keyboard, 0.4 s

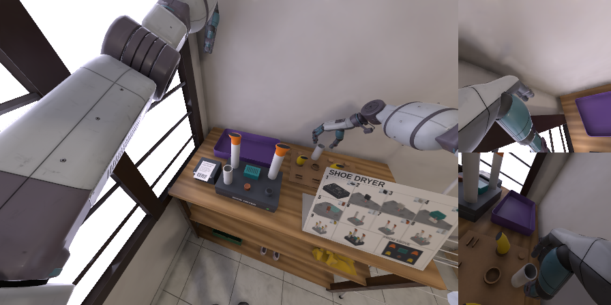R 530 576 633, 1 100 0, -81 1 59, 61, tips 21 17 153, 33 98 155, 9 99 155. L -90 162 788, -21 94 -27, 9 -26 -96, 119, tips 21 14 152, 30 -130 154, 6 -130 154. Base. Camera 711, 0 72 69, 100 0 0

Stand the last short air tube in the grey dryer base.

R> f30
